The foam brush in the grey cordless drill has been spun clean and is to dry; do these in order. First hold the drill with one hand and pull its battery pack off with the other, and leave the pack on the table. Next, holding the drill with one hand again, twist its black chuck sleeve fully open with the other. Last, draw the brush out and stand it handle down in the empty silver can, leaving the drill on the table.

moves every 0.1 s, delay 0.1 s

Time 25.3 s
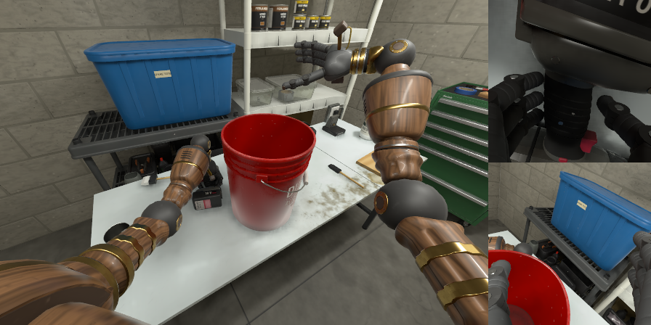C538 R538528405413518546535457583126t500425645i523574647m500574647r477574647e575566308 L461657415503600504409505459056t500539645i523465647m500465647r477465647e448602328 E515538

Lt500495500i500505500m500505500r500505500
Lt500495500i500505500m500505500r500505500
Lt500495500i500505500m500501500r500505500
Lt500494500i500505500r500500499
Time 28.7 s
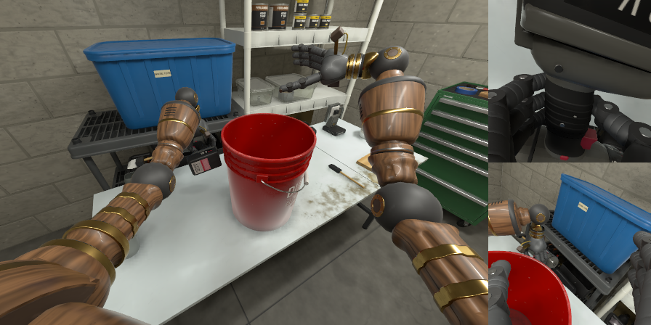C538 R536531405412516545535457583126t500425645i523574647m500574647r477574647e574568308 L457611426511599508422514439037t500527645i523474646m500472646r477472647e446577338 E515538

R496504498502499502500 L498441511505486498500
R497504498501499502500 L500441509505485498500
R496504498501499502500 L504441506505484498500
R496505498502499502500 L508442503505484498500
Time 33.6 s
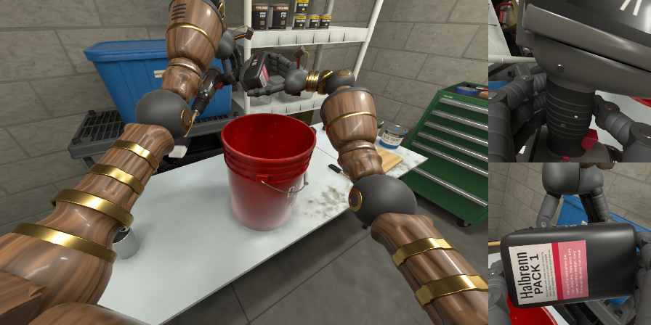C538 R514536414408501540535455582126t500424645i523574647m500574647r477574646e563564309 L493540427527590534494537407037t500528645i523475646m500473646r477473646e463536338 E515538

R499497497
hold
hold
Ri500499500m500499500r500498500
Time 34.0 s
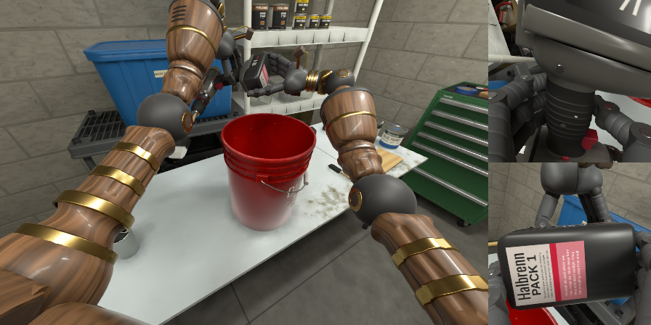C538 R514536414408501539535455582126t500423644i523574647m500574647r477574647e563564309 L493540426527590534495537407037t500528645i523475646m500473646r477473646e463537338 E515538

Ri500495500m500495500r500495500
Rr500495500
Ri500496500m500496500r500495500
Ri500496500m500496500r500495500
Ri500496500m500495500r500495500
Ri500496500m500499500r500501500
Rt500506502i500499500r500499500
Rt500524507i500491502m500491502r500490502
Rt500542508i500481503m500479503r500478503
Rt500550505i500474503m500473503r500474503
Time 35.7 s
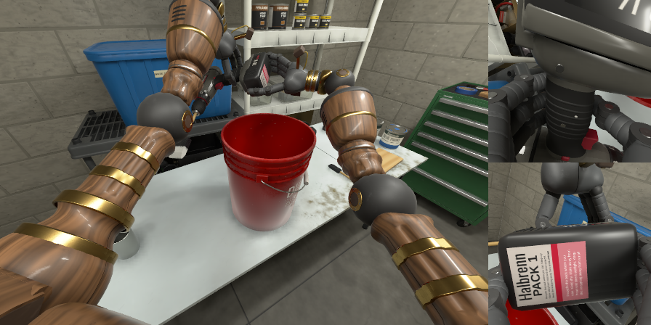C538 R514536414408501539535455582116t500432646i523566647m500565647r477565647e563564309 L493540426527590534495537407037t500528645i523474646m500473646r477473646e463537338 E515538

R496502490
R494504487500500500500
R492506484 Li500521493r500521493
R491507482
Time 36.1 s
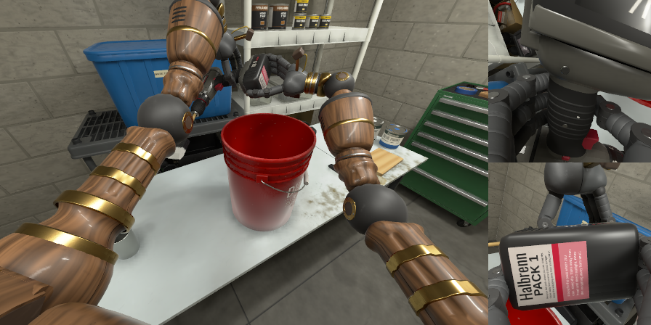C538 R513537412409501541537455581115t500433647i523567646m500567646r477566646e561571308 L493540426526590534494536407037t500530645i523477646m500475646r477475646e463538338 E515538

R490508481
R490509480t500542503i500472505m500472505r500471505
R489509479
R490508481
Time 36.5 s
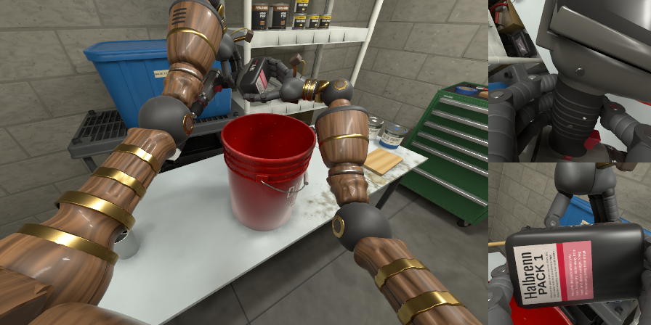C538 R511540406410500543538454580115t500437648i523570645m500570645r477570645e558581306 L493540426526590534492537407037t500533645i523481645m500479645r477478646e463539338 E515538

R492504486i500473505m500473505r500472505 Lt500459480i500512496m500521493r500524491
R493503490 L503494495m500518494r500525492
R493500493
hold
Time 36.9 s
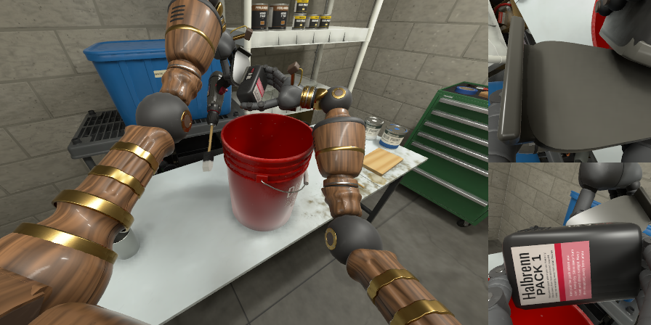C538 R509543401409501541537455581115t500436648i523570646m500569645r477569645e555587303 L492540426527590534493537407029t500524643i523494641m500477645r477470647e463537338 E515538

R495498496
hold
hold
R499497494
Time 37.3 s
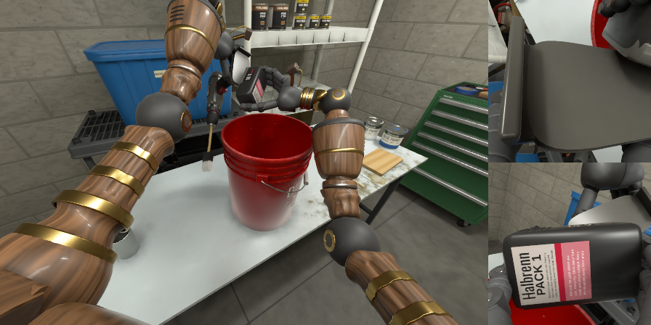C538 R509544401409500541537455581115t500436648i523570646m500569645r477569645e555588303 L492540426527590533493536407029t500524643i523494641m500477645r477470647e463537338 E515538

R503497489
R510496483 L502493495
R519495478 L500491495
R525495480498500500500 L496482494502499502500
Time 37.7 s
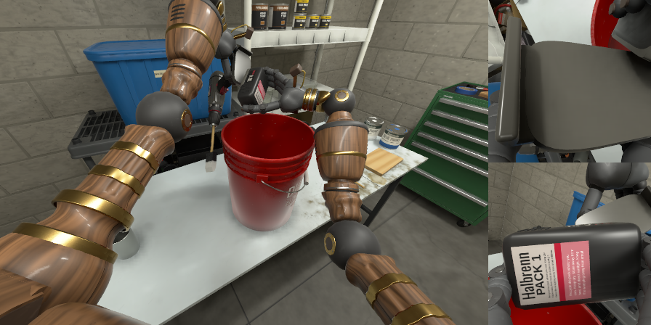C538 R511544397409501540536455582115t500436648i523569646m500569646r477569645e556590302 L493539426527590533494536407029t500524643i523494641m500477645r477470647e463537338 E515538

R526494485496501500500t500543502i500474504m500474504r500474504 L492471492505499502500
R526493493495502499500 L488458489507499502500
R526492500493503499500 L486449486507499502500
R528492503492503499500 L486444485508499502500
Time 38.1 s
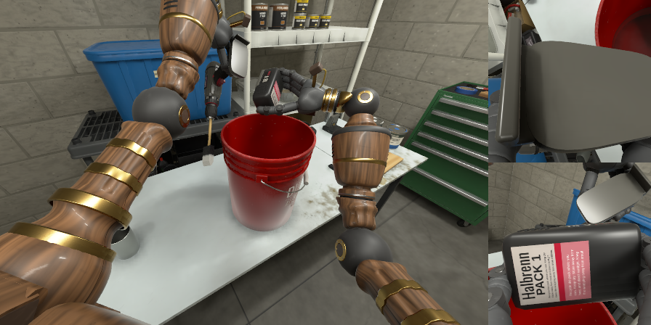C538 R522543392409504542537460584115t500436648i523569646m500569645r477569645e563593301 L490529424527588539495541409029t500524644i523494641m500477645r477470647e462534337 E515538

R530494503491503499500 L487444484508498502500
R533496504490504498500 L489444484508497501500
R535497505489505498500 L490444484507497499500
R539500505489505497500 L493446483506497497500
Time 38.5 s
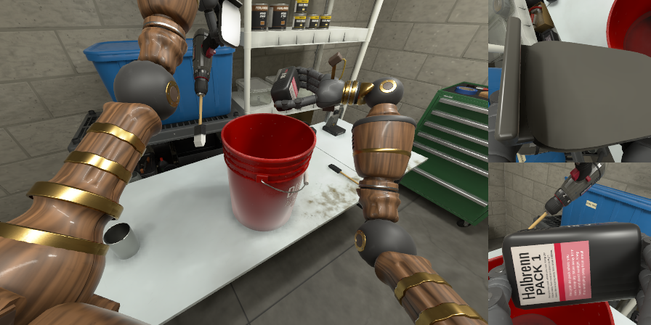C538 R535542395412512546541472587115t500436648i523569646m500569645r477569645e572588302 L485506419526583549498551414029t500524643i523494641m500477645r477470647e460522334 E515538

R543504505488505496500 L497447482505497496500
R546509504487506495500 L505455481503496493500
R547514503486506494500 L513463481500495491500
R545521501487505493500 L520477483497494489500
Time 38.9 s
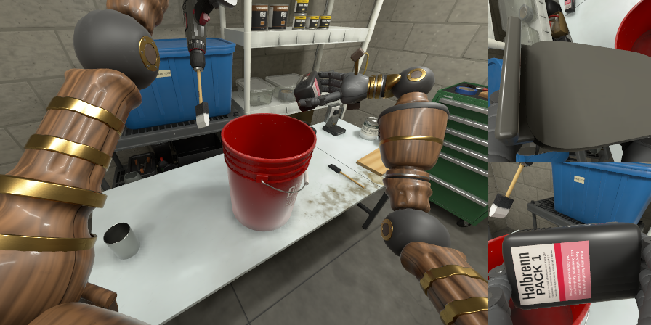C538 R554545398417526549547486587115t500436648i523569646m500569645r477569645e584580303 L484486414530578555507556417029t500524643i523494641m500477645r477470647e458507328 E515538

R541526500488505492500 L526489484495494487500
R535529500490504492500t500544502m500475504 L531503487492495487500
R530531499491504491500 L534510489490496487500
R526534497492503491500 L536516488489496487500
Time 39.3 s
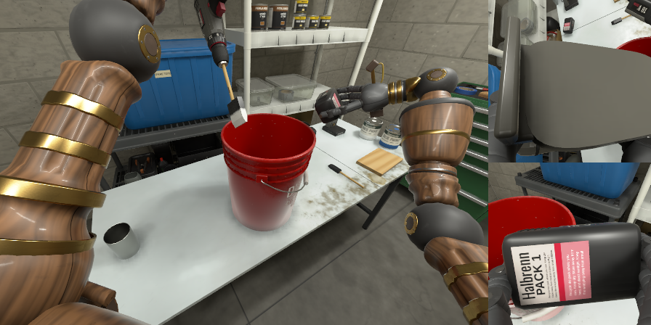C538 R572557399424544548552497585115t500436648i523569646m500569645r477569645e591575302 L495482408541575552525545414029t500524643i523494641m500477645r477470647e461506326 E515538

R522535495493503491500 L537519487489496487500
R518537495493503491500 L539522488488497488500
R515539495493502490500 L540525489488497488500
R512540495494502490500 L541526489488498488500
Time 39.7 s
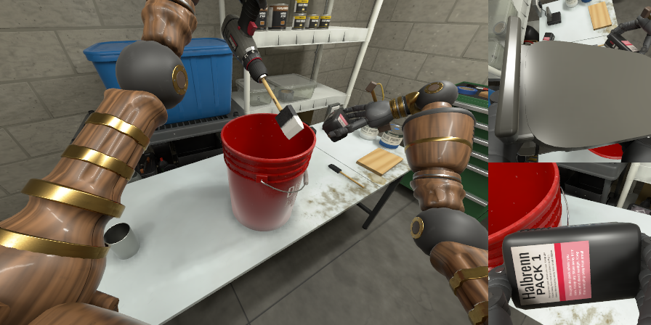C538 R583574398433559545556500583115t500436648i523569646m500569645r477569645e593577300 L512492404554574541537523410029t500524643i523494641m500477645r477470647e467518331 E515538

R509541495495502490500 L541527489487498489500
R507543495495502490500 L542525488487499490500
R505544494494502490500 L542524487487499490500
R502545495494502489500 L542523486488499491500
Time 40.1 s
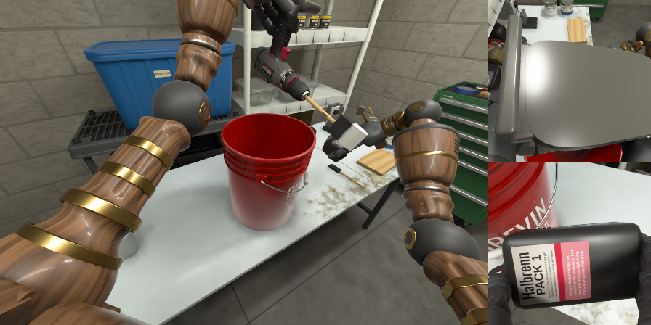C538 R588594397444572541558499581115t500436648i523569646m500569645r477569645e592584298 L532505400565570529542499409029t500523643i523494641m500477645r477470647e475532333 E515538

R499547496494503488500 L542522486488500492500
R497549497494503488500 L542520487488500493500
R495549497493504488500 L541517486488500494500
R493548498493504487500 L539512485489501495500
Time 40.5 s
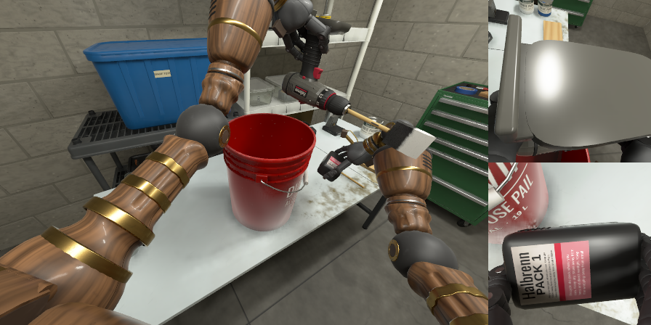C538 R588617396459584535561497579115t500436648i523569646m500569645r477569645e586592297 L551517395574565518542477412029t500523643i523494641m500476645r477469647e483541332 E515538

R490548500492505487500 L538509484490502495500
R489546501492505487500 L533505484491502496500
R489544502493505488500t500545502i500475505 L528502486492502498500
R491538502495504491500 L520499489495502499500
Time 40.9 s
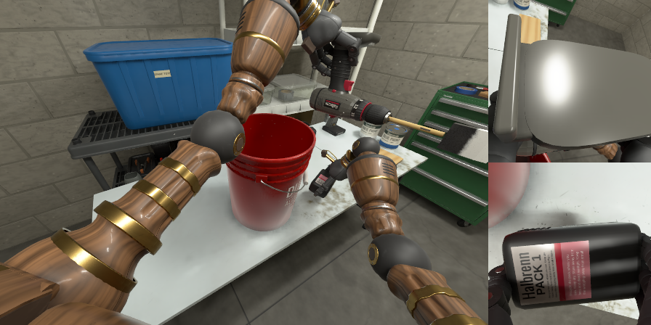C538 R585640396478594526565494575115t500436648i523569646m500569645r477569645e577595298 L569523390578562507538462416029t500522643i523494641m500476646r477468646e490542329 E515538

R494530500497502495500 L510497492497501499500
R497520500499501498500 L503496494
R499514499 L499495496498500500500
R499508499
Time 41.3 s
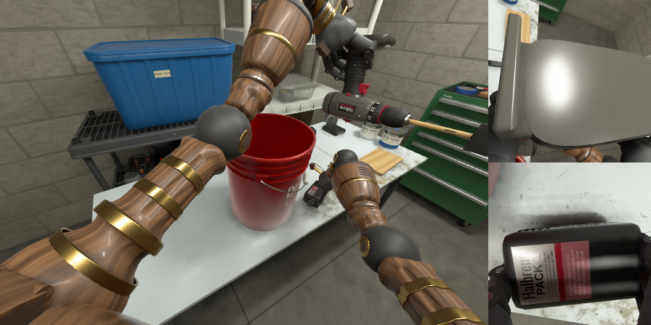C538 R583656397488597520568493573115t500436648i523569646m500569645r477569645e573591301 L576524387579561503536458417029t500522643i523494641m500476646r477468646e492539327 E515538

R500503499
R499503498
hold
hold
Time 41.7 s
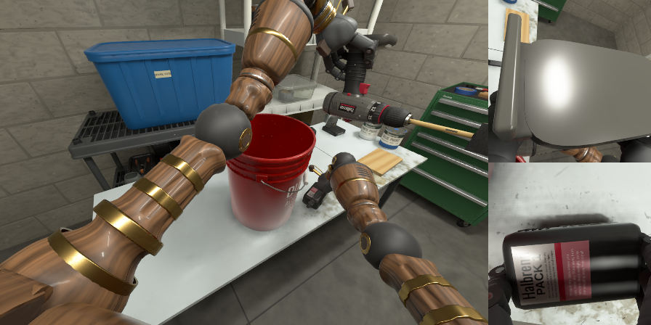C538 R583657398488597521568492573115t500436648i523570646m500569645r477569645e574590302 L576523387579562503536458417029t500522643i523494641m500476646r477468646e492538327 E515538

hold
Rt500542503i500475504m500477504r500480505
Rt500535504i500481504m500478505r500483505
Rt500523504i500498501m500486505r500494503
Rt500504502i500517494m500497503r500513497
Rt500491498i500522491m500501502r500528487
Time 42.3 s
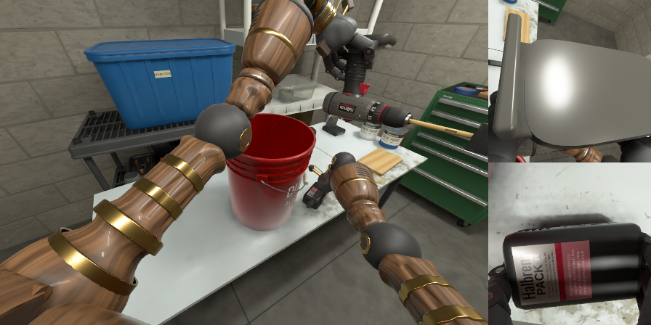C538 R583657398488597521568492573117t500436648i523572645m500571645r477571645e573590302 L576523387579562503536458417029t500522643i523494641m500476646r477468646e492538327 E515538

Rt500490497i500527486m500502501r500521491
R501503498i500519488r500517490
Rt500494498i500512491r500509493
Ri500504496m500497502r500507494
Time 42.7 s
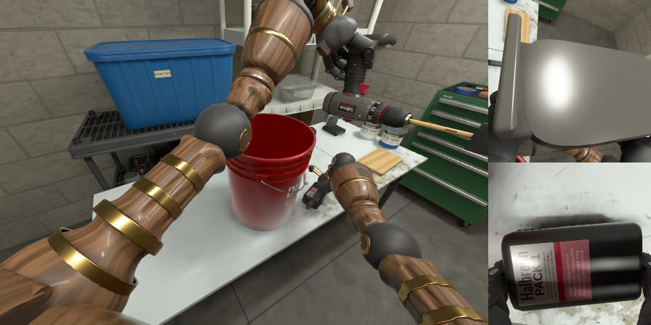C538 R583658398488597521568492573126t500427646i523600631m500577645r477597634e573590301 L576524387579562503536458417029t500522643i523494641m500476646r477468646e492538327 E515538

Rt500496499i500503497m500496503
R500495496t500499500m500495503
R500489495t500501500i500503498m500494503
R502479494500501501500m500494502
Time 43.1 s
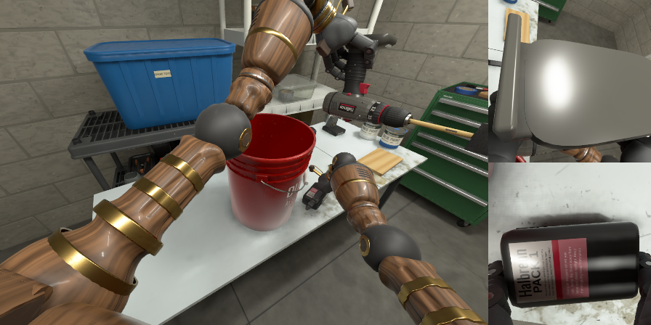C538 R583657397488597521568493573126t500422644i523600631m500576647r477602629e573591301 L576524387579562503536458417029t500522643i523494641m500476646r477468646e492538327 E515538

R504469492t500502500 L498497498
R505466491499502504500t500501500m500501499 L498498498499501499500
R505470490498504508500 L498501498498502499500i500503498m500520493
R504480493498504507500 L499501498498502499500
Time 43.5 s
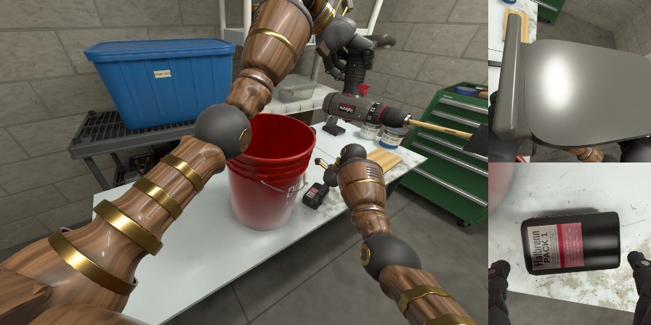C538 R585645394484597521570496571126t500425645i523602629m500572648r477602629e574596298 L576524387579561502535457416029t500522643i523494641m500476646r477468646e492538327 E515538

R502492496
hold
hold
hold
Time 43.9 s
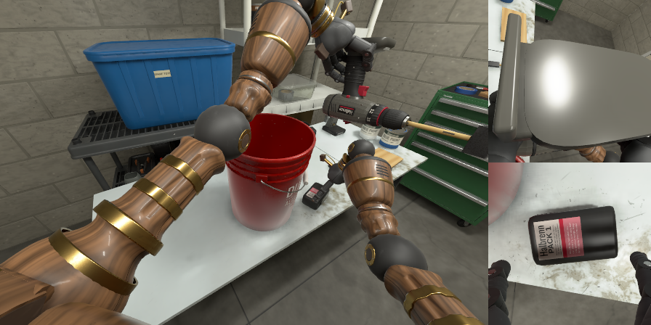C538 R586642392480596520572501569126t500425645i523602629m500573647r477602629e577595298 L576525387580561500533457416029t500522643i523494640m500476646r477468646e491539327 E515538

hold
hold
R499500501
hold
hold
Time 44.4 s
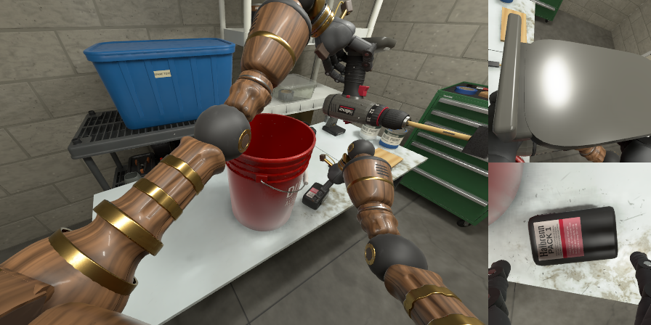C538 R585642393480596520572501569126t500425645i523602629m500573647r477602629e577595298 L576525387580561500533457416029t500522643i523494640m500476646r477468646e491539327 E515538

Li500502499
hold
R501497498500501501500t500505500m500495500 L498497498
R505491494499504507500t500512500m500488500 L498500498498502499500
R509485489497507513500t500512500 L498503498498503498500
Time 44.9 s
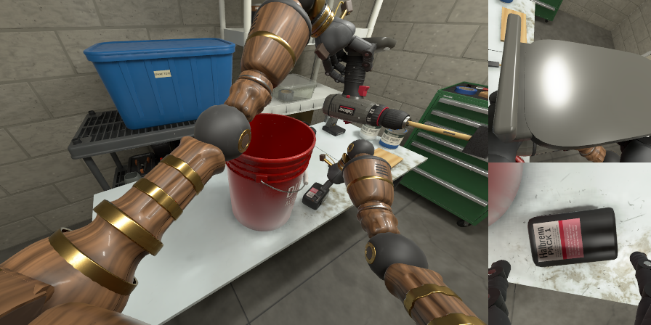C538 R586642393480596520572501569126t500426645i523602629m500572647r477602629e577595298 L576525387580561500533457416028t500522643i523494640m500476646r477468646e492539327 E515538

R512482487496509516500t500510499m500490499 L499503498498503497500
R513482486496509516500t500508500m500490500 L499502498498504497500
R514482485497509516500t500506500m500489500 L497500498498504498500
R514482485497509516500t500506500m500488500 L496500498498504498500
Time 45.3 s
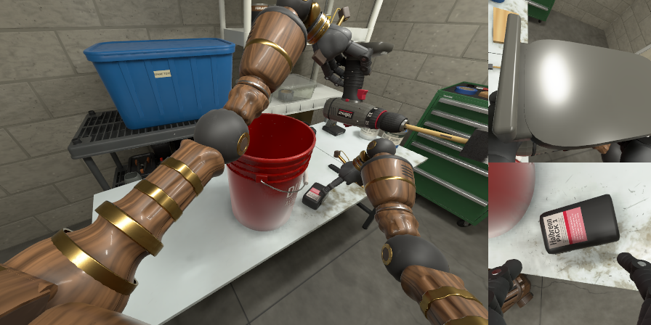C538 R590635388462591518578521559101t500439645i523602629m500558647r477602629e585594296 L576528387582558496527455415028t500522643i523494640m500476646r477468646e491541328 E515538

R515481484496509516500t500506500m500489500 L497499498498504498500
R517481484496508516500t500507500m500490500 L497499498498503498500
R518481483496508516500t500508500m500495500 L497498497498503498500
R518480482496509516500t500509500m500496500 L498498497498503498500
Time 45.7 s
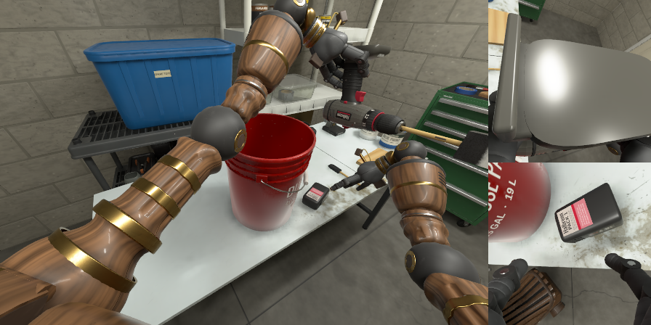C538 R597627382444580520577543547082t500445645i523602629m500545647r477602629e596594292 L576529387583555491521453414029t500522643i523494640m500475646r477468646e490540329 E515538

R518480482496509516500t500509500 L498497498498503498500
R518479482496508515500t500502500m500492499 L498498497498503498500
R518478481496508515500t500516499i500496504m500471494r500496504 L499498497499502498500
R518478480496509516500t500502500i500501500m500501500r500501500 L500499498500502498500
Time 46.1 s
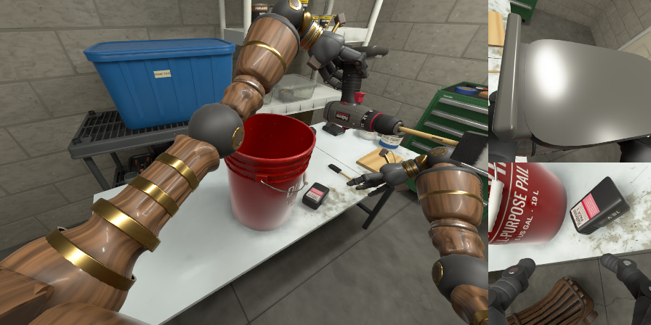C538 R604619375429566524570563533069t500453645i523602629m500540647r477602629e605594286 L575530387584553486516452414029t500522643i523494640m500475646r477468646e488539329 E515538

R518477480496509516500t500502499 L501501498500502498500
R517475480496508516500t500499499m500514502r500501499 L502502497500502498500
R515474480496508516500t500499500i500501499m500507501r500501499 L504505497500502498500
R513473480496508516500m500503500 L506507498501501498500
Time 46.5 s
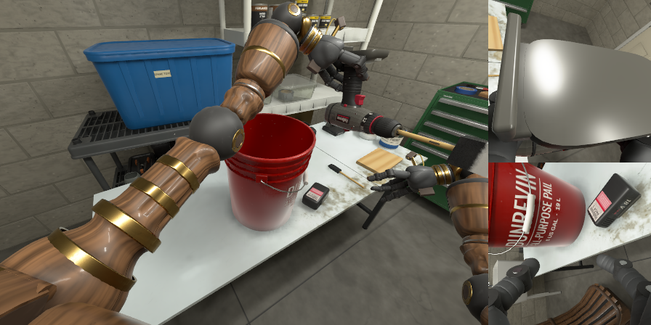C538 R612608366419550531557580520063t500458645i523602630m500538647r477601630e614596277 L577531387585550484512453412029t500522643i523494640m500475646r477468646e489541329 E515538

R511471480496508516500r500502498 L509511498502501498500
R509470479496509516500 L511514498502500498500
R507468479496509516500 L514519499503500497500
R504466480496508516500 L517523499504499496500
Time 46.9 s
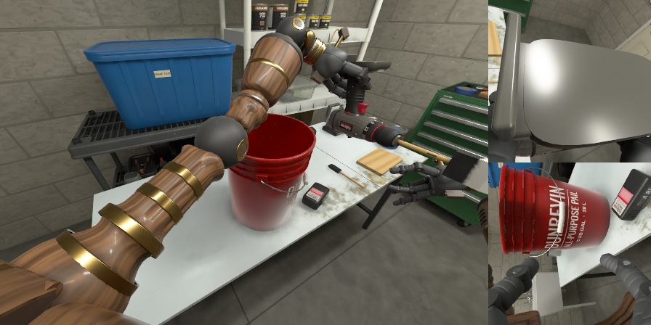C538 R617596358414532540538592508066t500457645i523601630m500541647r477601631e621600266 L581537387586549485509457410029t500522643i523494640m500475646r477468646e491546329 E515538

R501466482496507515500 L519527499504499497500
R498469483496507513500 L519528500504499497500
R497476487498505510500 L515521499503499497500
R497484491499503507500 L510513498502499498500
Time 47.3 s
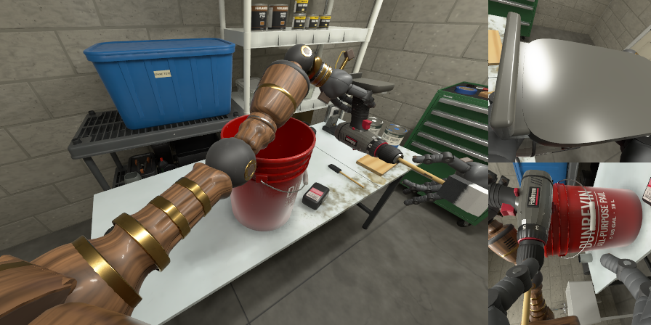C538 R618582351414516549517598498066t500457645i523601630m500541647r477601631e627602253 L590550387589545490508463407029t500522643i523493640m500475646r477468646e495556326 E515538

R498491496 L503503499
hold
hold
L498496498
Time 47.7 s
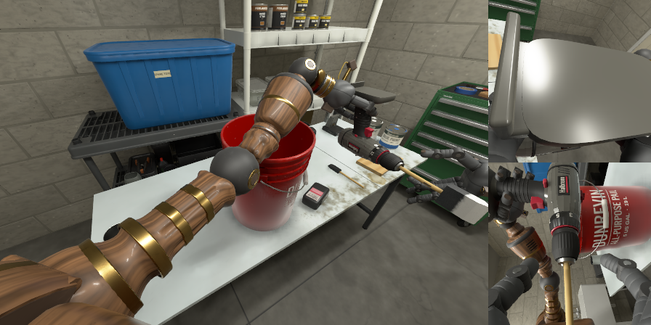C538 R618577349415511551511599497066t500457645i523601630m500541647r477601631e629602249 L593555388589544492508466406029t500522643i523493640m500475646r477468646e496559325 E515538

hold
hold
L498496499
R498498498
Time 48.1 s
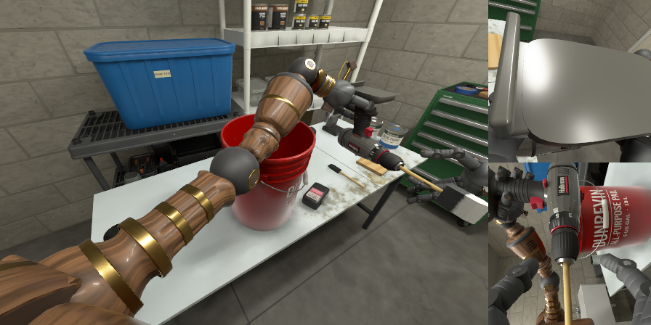C538 R618577349414511551511599497066t500457645i523601630m500541647r477601631e629602249 L593555388589544492508466406029t500522643i523493640m500475646r477468646e496559325 E515538

hold
R499499498 Li500502500m500521493r500528493
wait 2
R496497499
R490495501500501500500 L499496499
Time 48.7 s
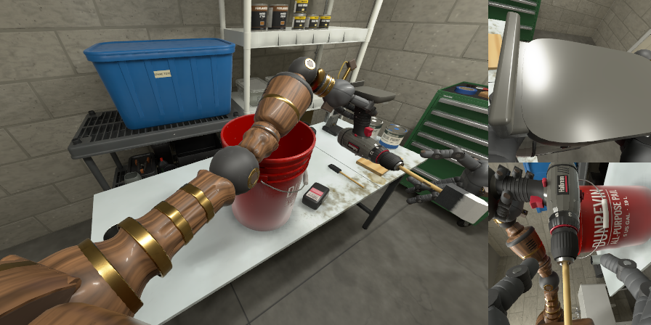C538 R618577349414511551511599497066t500457645i523601630m500541647r477601631e629602249 L593555388589544492508466406029t500522643i523493641m500475646r477468646e496559325 E515538

R485496503
R482498505
R481499508
R482500509
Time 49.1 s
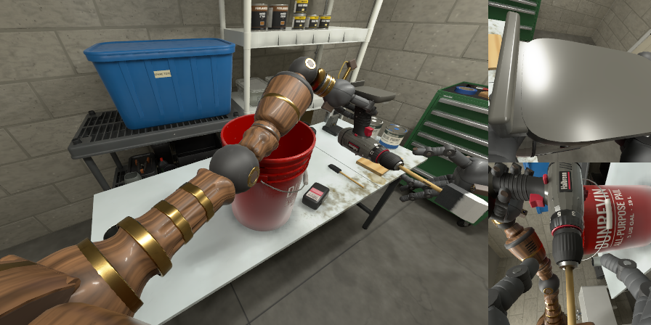C538 R612577351415511551511599497066t500457645i523601630m500541647r477601631e627604250 L593555388589544492508466406029t500522643i523493641m500475646r477468647e496558326 E515538

R485500507
R488500504
R492499502 Li500504498m500521492
hold
